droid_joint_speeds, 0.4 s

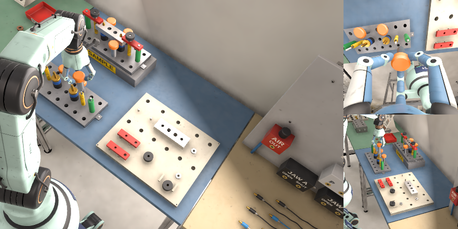R joints -25 3 109 -4 61 154, 364 167 231, 0 -1 -100, -60 -80 0, 37, tips 0 -26 146, 23 13 146, -24 13 146. Torso joints 280. Base. Camera -61 -377 1149, 48 18 -86, 57 -81 16

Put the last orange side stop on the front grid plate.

[-0.35, 0.20, 0.25, -0.07, -0.43, 0.42, 0.84, 0.000, 0.000, 0.000, 0.000, 0.000, 0.000, 0.000, 0.000, 0.000, 0.000, 0.000, 0.000, 0.000]
